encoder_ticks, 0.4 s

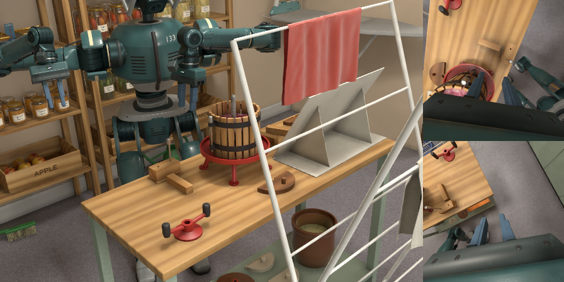R joints 90 94 -60 133 -81 91 31, 343 -348 282, 40 7 -91, 18 -98 0, 26. L joints 101 26 -83 102 -80 92 17, 430 40 250, 7 -12 -99, -86 -50 0, 40. Torso joints 320. Base. Camera 1794 -238 768, -88 23 -42, 27 96 -5
3068,3121,1370,3565,1125,3079,2395,26,3202,2348,1099,3204,1143,3090,2241,40,320,0,0,2048

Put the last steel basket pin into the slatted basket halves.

3068,3121,1370,3566,1124,3078,2396,26,3168,2270,1057,3253,1082,3030,2438,40,320,0,0,2048
